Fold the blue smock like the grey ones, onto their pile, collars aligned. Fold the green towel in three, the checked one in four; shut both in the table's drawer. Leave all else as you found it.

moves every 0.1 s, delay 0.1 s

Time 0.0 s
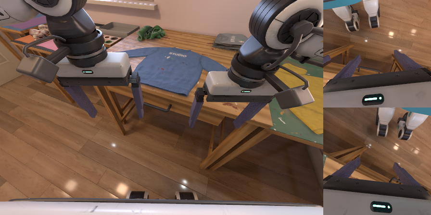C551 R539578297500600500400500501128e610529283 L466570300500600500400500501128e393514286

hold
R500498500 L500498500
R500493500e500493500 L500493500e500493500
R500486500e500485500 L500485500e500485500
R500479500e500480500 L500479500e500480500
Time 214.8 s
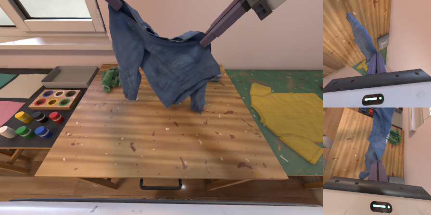C551 R530539347444581519501478598003e608498273 L472516350556574538501454589002e397523291

R495522505494498516500 L512500508501498504500
R495522505494498516500 L513500508501498503500
R495523504493498516500 L513500509500498503500
R496522505493499516500 L512501509500498504500
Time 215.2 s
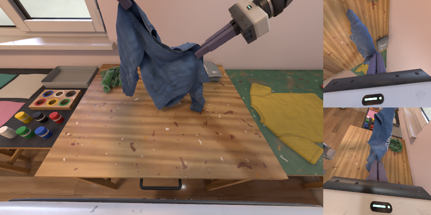C551 R527549349426567509502489599003e612510277 L477516354550576540501453588002e403519294

R496521506494500516500 L511501508501498504500
R496519505496502514500 L511500507501498503500
R495516504498508509500 L510500506
R495513503500514505500 L508500505e506495501
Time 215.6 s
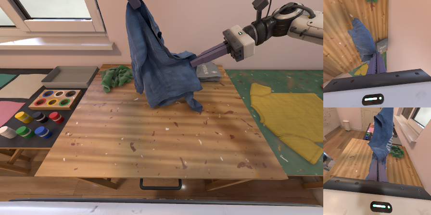C551 R525558352413548504504498600003e613523279 L482516358545579542501453588002e410516296

R496511502501517503500e518503480 L506501505
R496511503502518503500e515500482 L507501505
R496511504502518503500 L508502505
R497511504501517504500 L507502505
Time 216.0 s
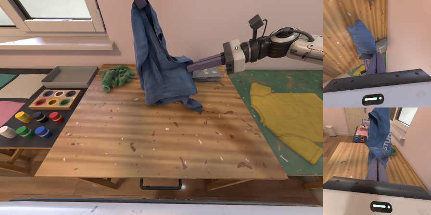C550 R523564353413543525527498596003e620526272 L486517360544579542501453588002e413514297

R497510504502517504500 L506501505
R496511504502517503500 L506501505
R496510504502518503500 L507501505
R496510504501518503500 L507501505
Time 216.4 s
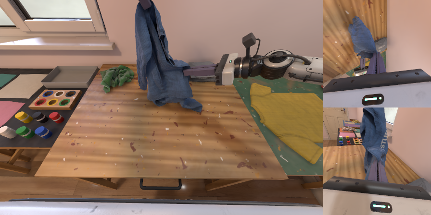C551 R522569355421537548551498586003e623526267 L489517362544579542501453588002e415514298

R496510504501517504500 L507500505
R497510504502517503500 L506500505
R498510504502518502500e484490517 L505501504500499500500
R499509504502518502500e485499518 L504501503500497501500
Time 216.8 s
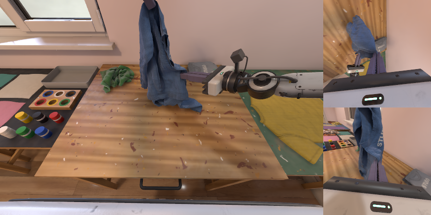C551 R520573356434532568571500570003e619518271 L492518364544579542501453588002e419513298

R499509504502518501500e485507520 L503500502501495502500
R499507504502518501500e482512522 L502500502501494503500
R499508504502518501500e481515523 L501500502501494503500
R500508504502518501500e479520523 L501500502501493502500
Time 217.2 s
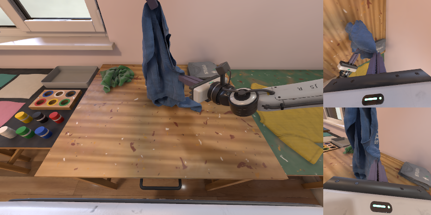C550 R519577357453529584587500549003e612520280 L493518366539580545496452588002e421512299

R500507503502518500500e474520524 L502501501501493502500
R500506503503517500500e469516524 L501500501501494503500
R500505503503516501500 L501500501500495503500
R500505503502514501500 L501501502500495502500
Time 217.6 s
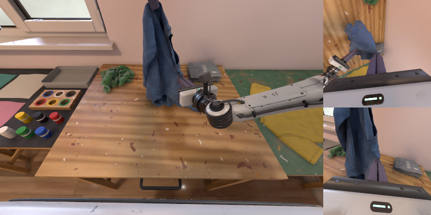C551 R519581359476526594597499525003e601528290 L494518366532581550489451586002e423510299

R500504502501510500500 L501500501500496501500
R500503501501507500500 L500499500501498501500
L500499500501499501500
hold
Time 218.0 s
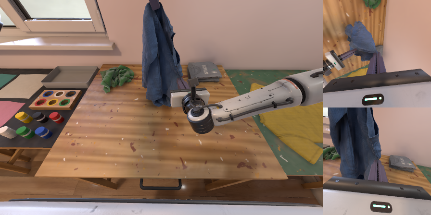C551 R519583360492524597600500509003e591532295 L494519367527581552486450586002e425509299

L500500500
hold
hold
hold
